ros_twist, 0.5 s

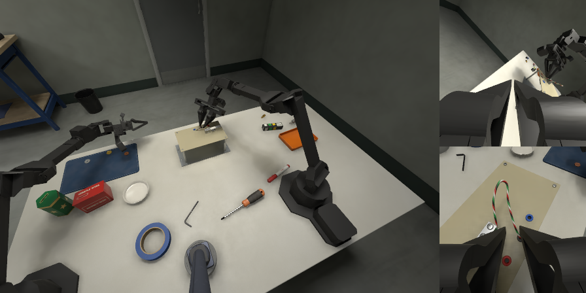R 488 -173 122, -31 52 -80, 83 56 5, 18. L 608 79 115, 12 -96 -24, -72 -25 65, 3. Camera -88 -29 664, 60 -24 -77, -37 -93 0

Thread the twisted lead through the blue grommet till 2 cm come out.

right_twist: {linear: {x: 0.000, y: 0.011, z: -0.015}, angular: {x: 0.00, y: 0.01, z: 0.00}}
right_gripper: {position: 0.018}
left_twist: {linear: {x: 0.000, y: 0.000, z: 0.000}, angular: {x: 0.00, y: 0.00, z: 0.00}}
left_gripper: {position: 0.003}
